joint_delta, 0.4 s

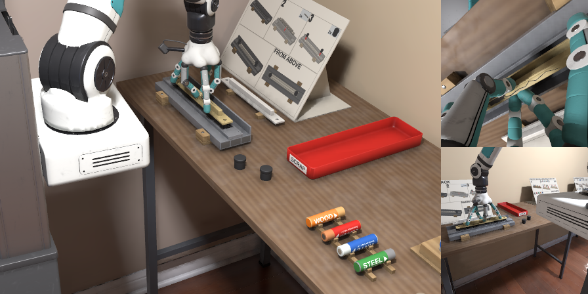R joints -41 38 104 0 38 35, 458 354 935, 0 1 -100, 99 10 0, 8, tips 0 -11 145, 95 -31 142, 7 10 146, -7 10 146, -92 -30 144. Torso joints 755. Camera -212 -1262 1812, 35 78 -51, 92 -40 2

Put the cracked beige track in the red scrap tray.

R499465502500533501501t500525481i496501502m489479484r512479484l501501501
